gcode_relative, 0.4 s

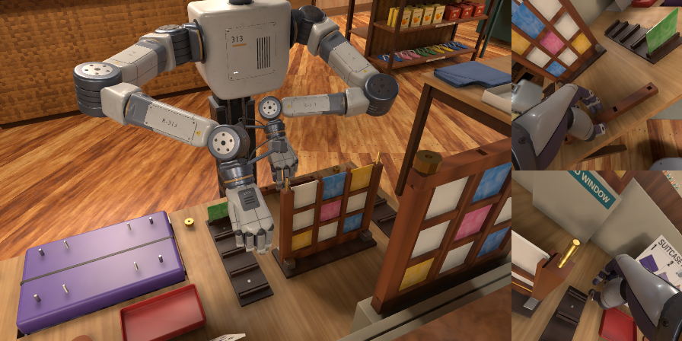R 673 -210 152, 0 0 -100, 100 0 0, 2, tips 15 35 124, 16 59 125, 6 43 74, -10 40 66, -21 39 59. L 370 -23 34, 0 0 -100, -100 6 0, 27, tips 15 -26 125, 23 -68 125, 6 -68 126, -10 -40 66, -21 -39 59. Base. Camera 1135 -393 719, -74 29 -60, 38 92 -3

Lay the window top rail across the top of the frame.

T1 G91 G1 X0.0 Y0.0 Z0.0 A0.0 B0.0 C0.0 S2.1
T2 G91 G1 X-0.1 Y0.2 Z-10.1 A0.2 B0.4 C0.0 S15.4
T2 M100 (thumb) -0.2 -6.2 0.8
T2 M100 (index) 0.0 4.1 0.0
T2 M100 (middle) 0.0 5.3 0.4
